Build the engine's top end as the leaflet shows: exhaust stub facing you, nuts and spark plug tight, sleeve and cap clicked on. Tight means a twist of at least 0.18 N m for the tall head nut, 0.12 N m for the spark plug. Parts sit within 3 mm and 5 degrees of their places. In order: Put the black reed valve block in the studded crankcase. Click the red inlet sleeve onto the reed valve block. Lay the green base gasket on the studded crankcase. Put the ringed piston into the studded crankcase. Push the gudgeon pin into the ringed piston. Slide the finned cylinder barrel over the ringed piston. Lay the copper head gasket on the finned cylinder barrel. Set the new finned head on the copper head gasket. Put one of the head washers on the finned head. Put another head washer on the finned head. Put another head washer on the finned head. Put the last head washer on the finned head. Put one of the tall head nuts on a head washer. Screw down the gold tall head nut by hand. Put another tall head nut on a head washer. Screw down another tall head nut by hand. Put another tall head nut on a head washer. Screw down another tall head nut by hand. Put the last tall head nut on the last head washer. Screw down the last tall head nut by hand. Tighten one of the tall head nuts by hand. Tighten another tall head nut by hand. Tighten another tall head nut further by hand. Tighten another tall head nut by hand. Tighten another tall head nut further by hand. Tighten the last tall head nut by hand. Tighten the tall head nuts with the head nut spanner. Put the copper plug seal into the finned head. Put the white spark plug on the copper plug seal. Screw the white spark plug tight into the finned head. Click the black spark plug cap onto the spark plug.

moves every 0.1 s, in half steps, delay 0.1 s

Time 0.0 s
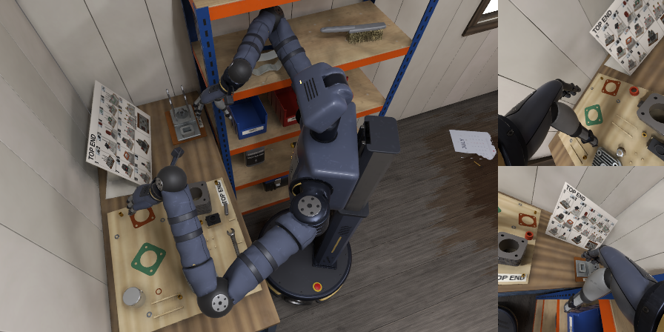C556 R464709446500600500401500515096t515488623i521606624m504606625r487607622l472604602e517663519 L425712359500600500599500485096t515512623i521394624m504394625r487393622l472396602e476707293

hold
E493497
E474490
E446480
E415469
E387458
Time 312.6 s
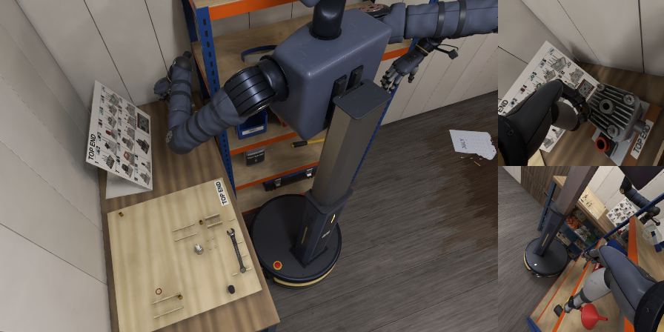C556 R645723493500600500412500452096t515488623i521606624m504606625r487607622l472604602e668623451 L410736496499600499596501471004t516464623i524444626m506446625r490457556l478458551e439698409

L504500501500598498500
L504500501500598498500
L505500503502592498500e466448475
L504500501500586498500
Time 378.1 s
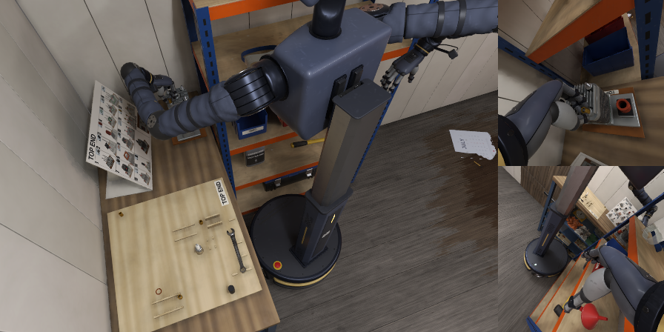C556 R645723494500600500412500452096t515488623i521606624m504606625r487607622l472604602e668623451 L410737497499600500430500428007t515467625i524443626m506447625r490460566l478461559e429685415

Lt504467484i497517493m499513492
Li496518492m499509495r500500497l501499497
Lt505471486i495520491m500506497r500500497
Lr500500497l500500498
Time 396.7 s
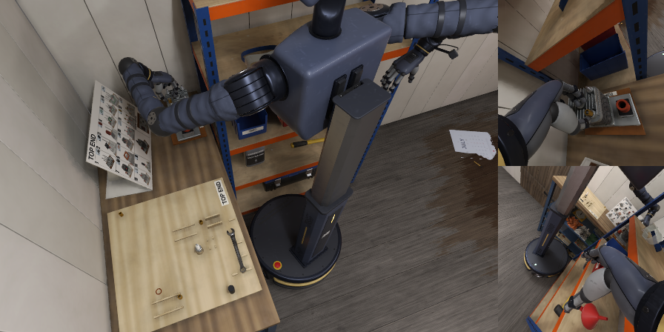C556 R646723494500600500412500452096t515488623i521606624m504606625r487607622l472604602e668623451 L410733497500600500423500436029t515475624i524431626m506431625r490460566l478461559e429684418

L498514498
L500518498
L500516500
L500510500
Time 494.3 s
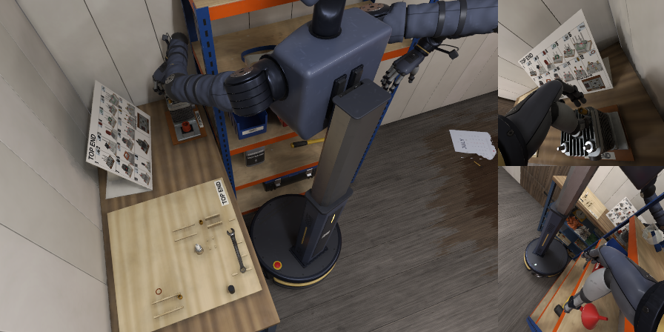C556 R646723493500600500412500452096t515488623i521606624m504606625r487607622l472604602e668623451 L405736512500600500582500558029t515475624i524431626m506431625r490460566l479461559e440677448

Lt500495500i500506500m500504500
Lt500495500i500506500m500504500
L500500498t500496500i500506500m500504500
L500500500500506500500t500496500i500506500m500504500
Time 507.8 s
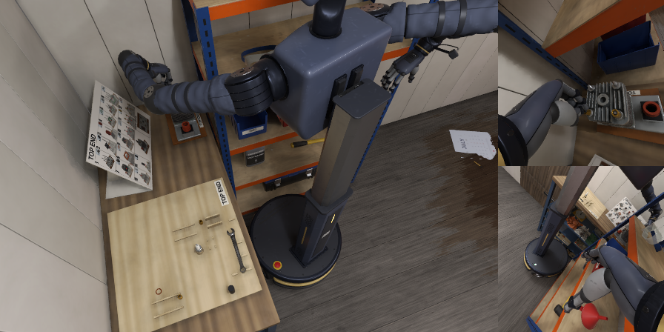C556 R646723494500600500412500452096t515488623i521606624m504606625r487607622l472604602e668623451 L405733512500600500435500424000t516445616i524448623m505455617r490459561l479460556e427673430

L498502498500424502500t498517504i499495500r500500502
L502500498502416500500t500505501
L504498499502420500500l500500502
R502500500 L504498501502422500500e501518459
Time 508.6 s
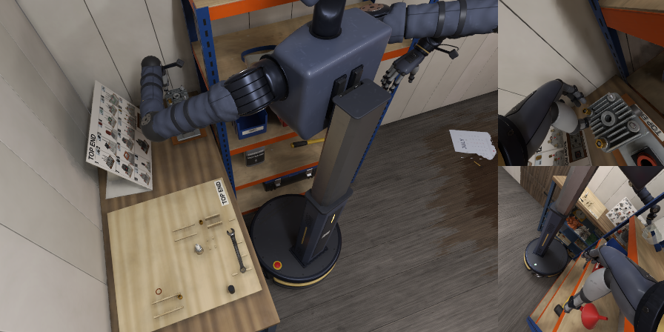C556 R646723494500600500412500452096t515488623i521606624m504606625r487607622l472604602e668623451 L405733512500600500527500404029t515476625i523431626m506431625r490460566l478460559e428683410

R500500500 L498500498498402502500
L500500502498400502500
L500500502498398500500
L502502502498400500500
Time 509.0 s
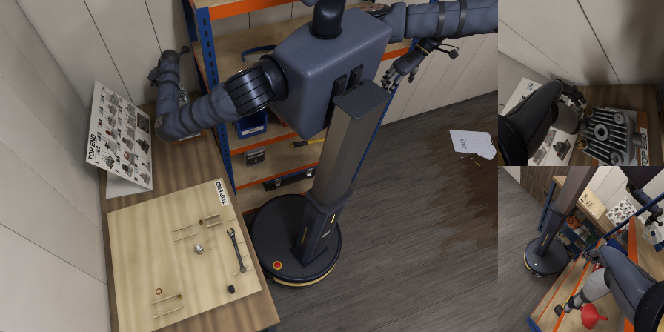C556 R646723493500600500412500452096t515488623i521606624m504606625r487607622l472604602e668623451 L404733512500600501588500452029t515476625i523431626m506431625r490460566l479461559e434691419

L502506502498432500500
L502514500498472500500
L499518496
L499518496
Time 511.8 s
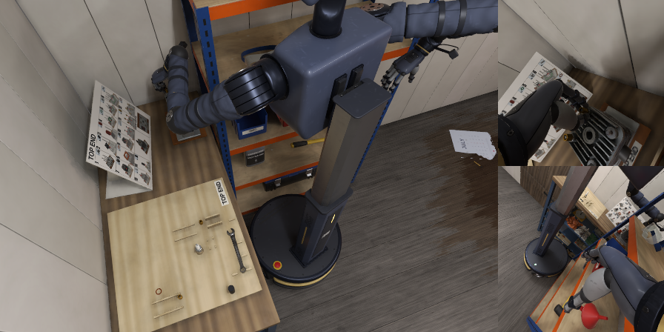C556 R646723494500600500412500452096t515488623i521606624m504606625r487607622l472604602e668623451 L405737512500600499597500475009t515468625i524445626m506444626r490460566l479461559e439694425

L502500498502582500500t501482495i498507497m500503497r500500498l500499498
L500498500502582500500t502476492i497513496m500506496r500500497l500500497
L498498500500582500500t502477492i497513495m500508496r500500497l501500497
L498498502502576500500r500500497l501499498
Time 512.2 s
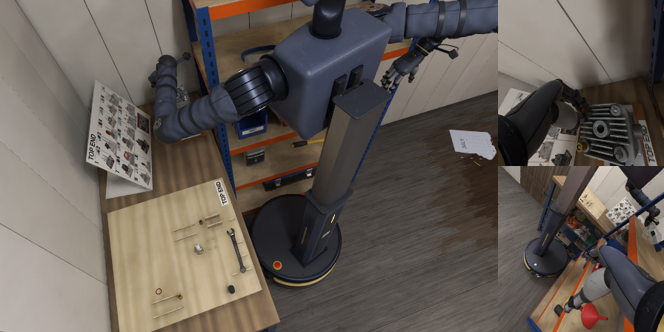C556 R646723494500600500412500452096t515488623i521606624m504606625r487607622l472604602e668623451 L405737512500600499565500424004t516464624i524446626m506445624r490460564l479461558e432689413

L497498503502548500500t501479492r500500497l501499498
Lr500500497l500500498
L498498502t501479491i496512495m499509495r500500497l500500498
hold
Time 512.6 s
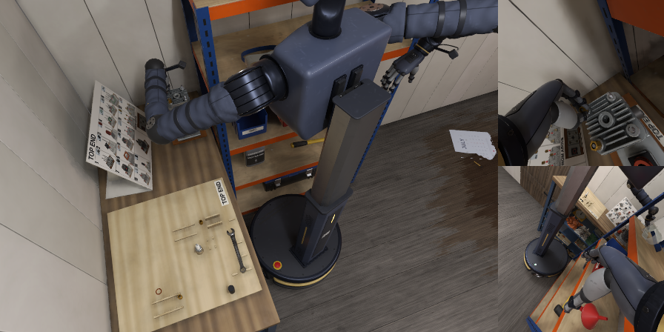C556 R646723493500600500412500452096t515488623i521606624m504606625r487607622l472604602e668623451 L405737512499600500534500406001t516463624i524448625m507446624r490460560l479460555e429685411

Lr500499498l500499498
hold
hold
Lm499509496r500499499l500499499
hold
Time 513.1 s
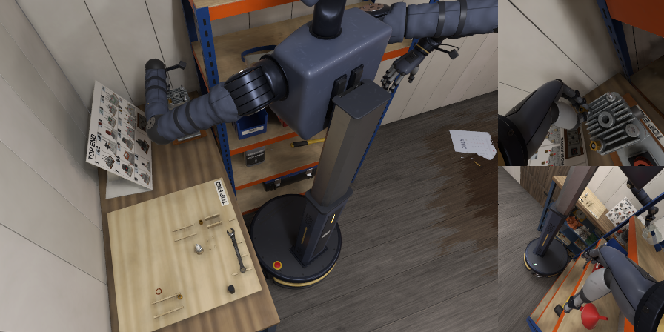C556 R646723493500600500412500452096t515488623i521606624m504606625r487607622l472604602e668623451 L405737512499600500534500406002t515464624i524447626m506446624r490459558l479459552e429685411

hold
Lt503480492r499499499
L498500502500514498500
L498500502500544498500
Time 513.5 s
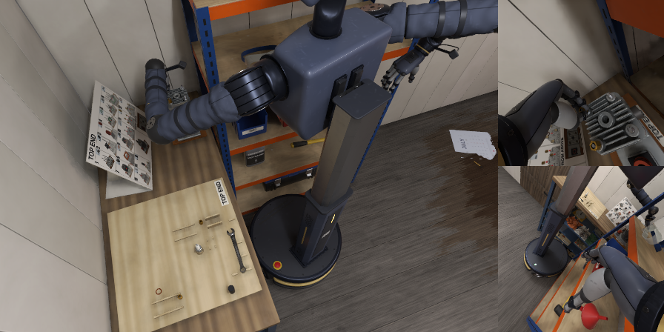C556 R646723493500600500412500452096t515488623i521606624m504606625r487607622l472604602e668623451 L405737512499600500533500406000t515461623i523449625m505448624r490458556l479458551e429685411

L497500503500566500500
L497500503500574500500
L499500504500560500500
L499500504500532500500t500481492i497512495
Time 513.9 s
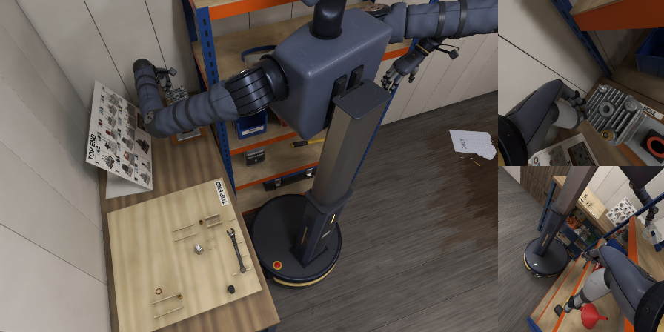C556 R646723493500600500412500452096t515488623i521606624m504606625r487607622l472604602e668623451 L405737512500600500493500400000t517460623i523449625m505449624r489457556l479458551e428682414

hold
hold
hold
L499502504500528500500
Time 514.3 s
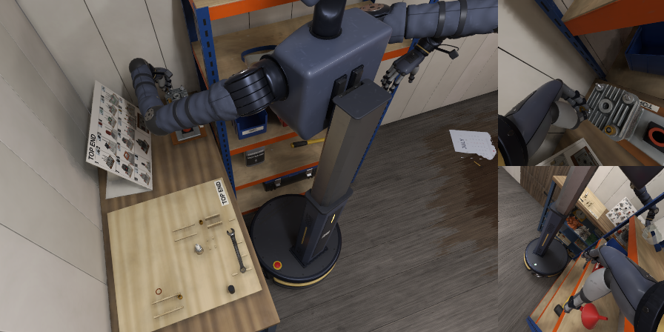C556 R646723493500600500412500452096t515488623i521606624m504606625r487607622l472604602e668623451 L405737512499600500479500402000t517461623i524447626m505449624r489457556l479458551e428682417

L497502505500558500500t499480492
L497502507500568500500
L497502507500566500500
L499500506500542500500
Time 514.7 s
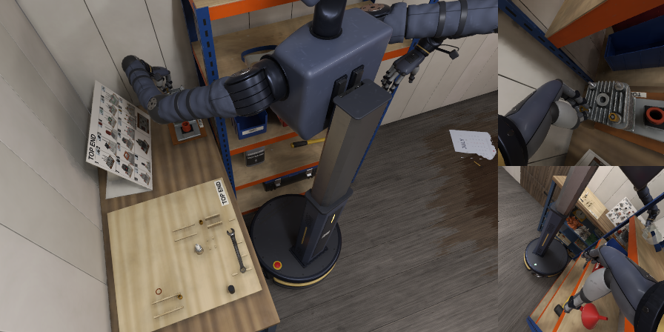C556 R646723493500600500412500452096t515488623i521606624m504606625r487607622l472604602e668623451 L404737512499600500443500418000t517462624i525446626m505448624r489457556l479458551e429679426

hold
Lt498478491m501506497
hold
hold
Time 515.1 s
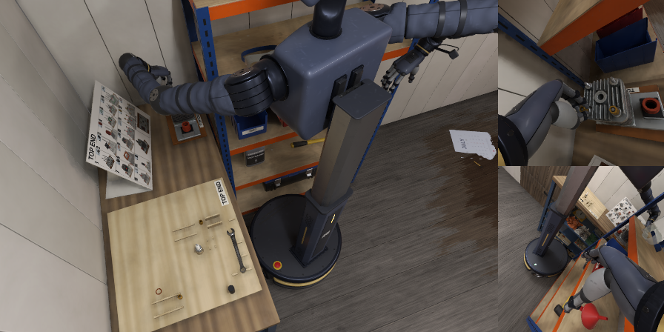C556 R646723493500600500412500452096t515488623i521606624m504606625r487607622l472604602e668623451 L404736512499600500433500426001t517463624i525446626m505448624r489457556l479458551e430676433

hold
L501502504
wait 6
Lt496478491i495516493m500505497
hold
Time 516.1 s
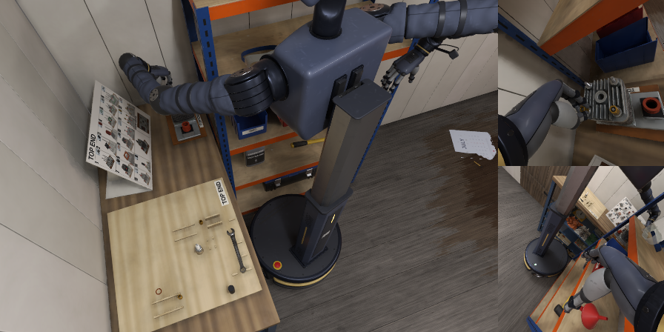C556 R646723493500600500412500452096t515488623i521606624m504606625r487607622l472604602e668623451 L404736512499600500433500426001t517463624i525445626m506448624r489457556l479458551e430676433

hold
hold
hold
hold
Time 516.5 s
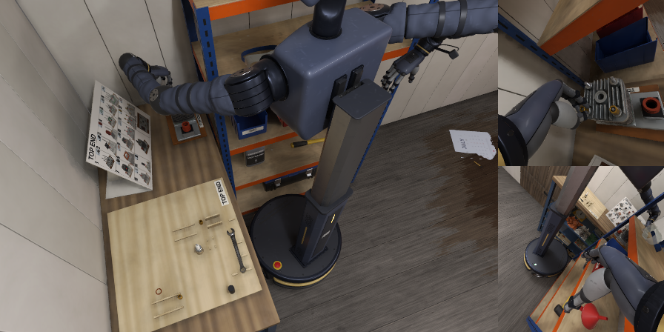C556 R646723493500600500412500452096t515488623i521606624m504606625r487607622l472604602e668623451 L404736512499600500433500426001t516463624i525446626m506447624r489457556l479458551e430676433

hold
hold
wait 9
Li494517493
hold
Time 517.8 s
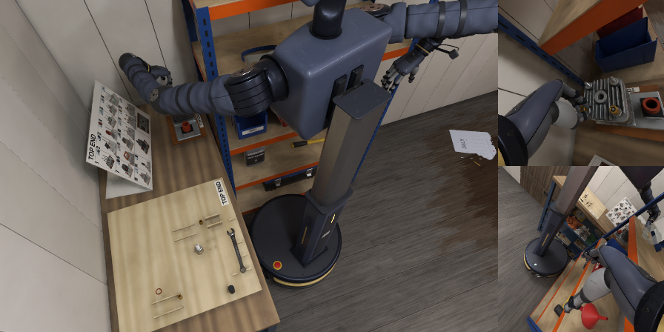C556 R646723493500600500412500452096t515488623i521606624m504606625r487607622l472604602e668623451 L404736512499600500433500426001t516463624i526446626m506447624r489457556l479458551e430676433

hold
hold
Lt496478491i498520492m500503498
hold
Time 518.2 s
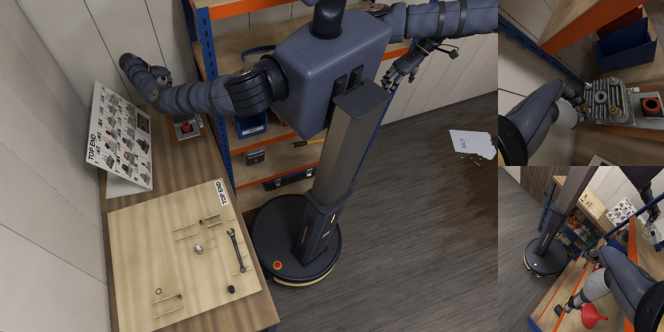C556 R646723493500600500412500452096t515488623i521606624m504606625r487607622l472604602e668623451 L404737512499600500433500426003t517463624i521442627m506449624r489457556l479458551e430676433

hold
hold
hold
L498502502t495479491m501503499
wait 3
Lt494482493i499518493m500501499
L499502504500496500500t497492498i500507498m500501500
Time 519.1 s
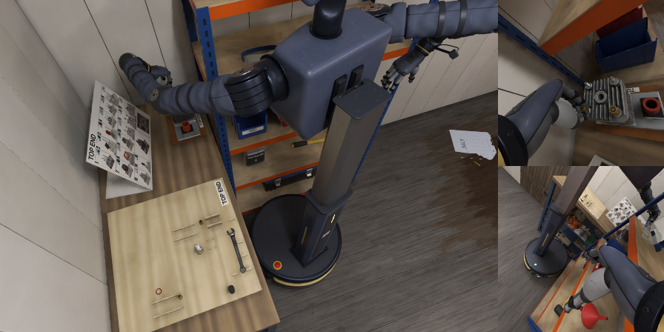C556 R646723493500600500412500452096t515488623i521606624m504606625r487607622l472604602e668623451 L404737512499600501433500426003t517463624i522442627m506449624r489457556l479458551e430676433

Lt500501500i499499500m500499500
L499502504500492500500t501502500i498497500m500499500
L499502504498462500500t501503500i499497500m500497500
L498502500498430498500t500503499i499497499m500496500
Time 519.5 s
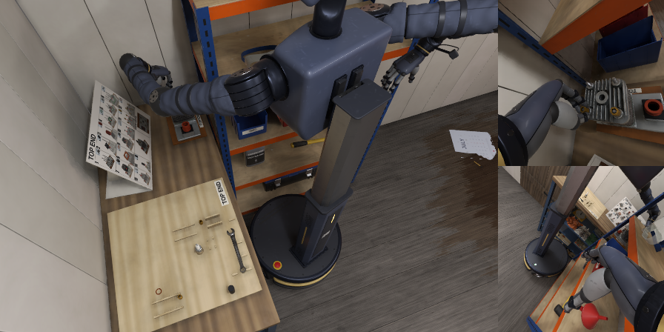C556 R646723494500600500412500452096t515488623i521606624m504606625r487607622l472604602e668623451 L404737512499600500438500421008t517467625i522440627m506447624r489457556l479458551e430677432

L500500498502416500500t499509499i499490499m500488500r500501502l500501501
L503498497504414499500t499511500i501490499m500487501r500502506l501503503e499530426
L506500499504412499500t499506500i502494499r500500505l500502505e519548448
L505500503502408500500t499501500m501495500r500501503l500501504e544568476
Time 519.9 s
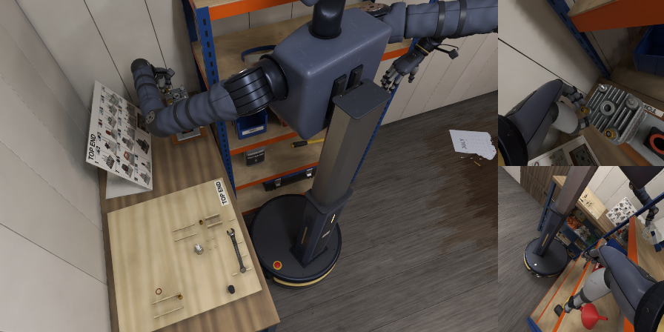C556 R646723493500600500412500452096t515488623i521606624m504606625r487607622l472604602e668623451 L404737512500600500496500400028t516476624i522431626m506434625r490459560l479461554e429683416

L501500504500404500500m501498500r500500502l500501503e555572500
L498500500500398500500i501501500r500500502l500500502
L498502500500394500500r500500502l501500502
L500500500500390500500r500500502
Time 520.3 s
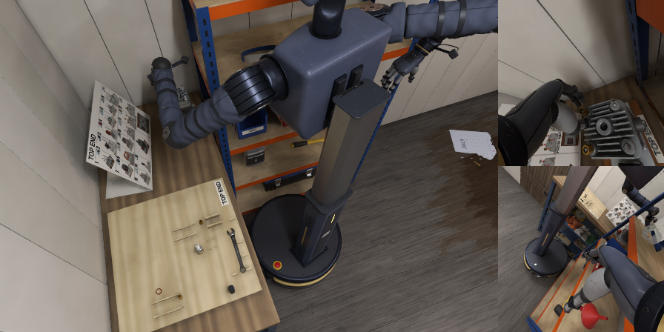C556 R646723494500600500412500452096t515488623i521606624m504606625r487607622l472604602e668623451 L404737512500600501564501423029t515476624i523431626m507431625r490459563l478461558e438697414

L502502500500390500500l501500502
L500500500500420500500r500500501
L502502502498466500500r500501501
L502502500496492501500
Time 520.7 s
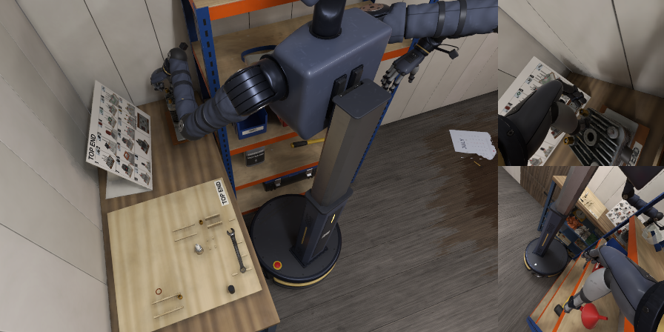C556 R646723494500600500412500452096t515488623i521606624m504606625r487607622l472604602e668623451 L404736512499600503597501478029t515476624i524431626m507431625r490459565l479461560e448702427

Lr500501501
hold
hold
hold
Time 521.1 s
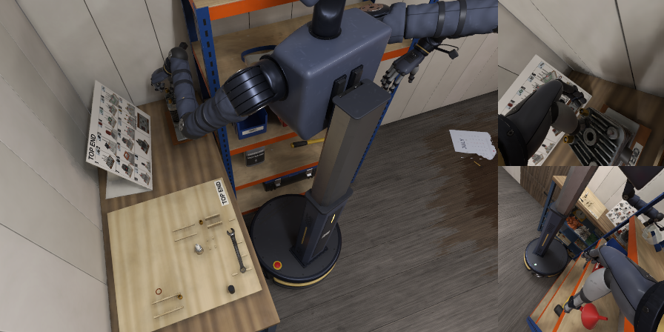C556 R646723493500600500412500452096t515488623i521606624m504606625r487607622l472604602e668623451 L404737512499600501598501479029t515476624i524431626m507431625r490460566l479461560e449702428

hold
hold
hold
L497502497500500498500t500496500i500506500m500505500
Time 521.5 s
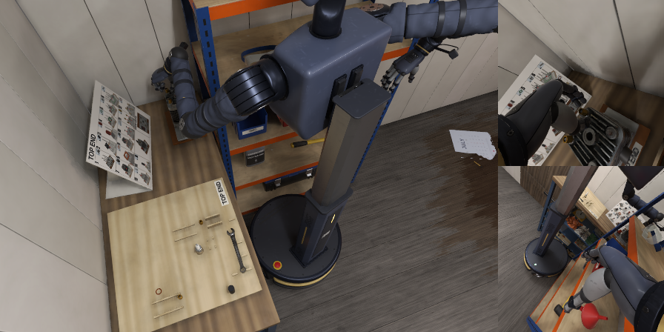C556 R646723494500600500412500452096t515488623i521606624m504606625r487607622l472604602e668623451 L405737512499600501598501478029t515476624i524431626m507431625r490460566l479461560e449702428

L497502495
L499502496498500498500t500496500i500506500m500505500
Lt500496500i500506500m500505500
Lt500496500i500506500m500505500
